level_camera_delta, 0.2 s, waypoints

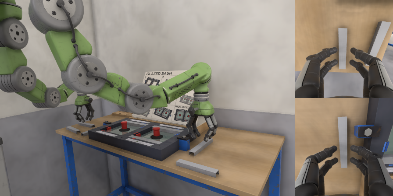R 205 301 805, 0 100 1, -76 -1 65, 32, tips 19 -24 147, 18 24 146, -18 24 147, -18 -24 147. L -408 304 1233, 0 100 0, -64 0 -77, 32, tips 18 24 147, 18 -24 147, -18 -24 147, -18 24 146. Base. Camera 351, -1 16 99, 100 7 0

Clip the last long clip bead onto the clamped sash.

R505503500500500501500t500501500i500500500m500500500r500500500 L504500500500500501499t500500500i500500500m500500500r500500500 B500499500
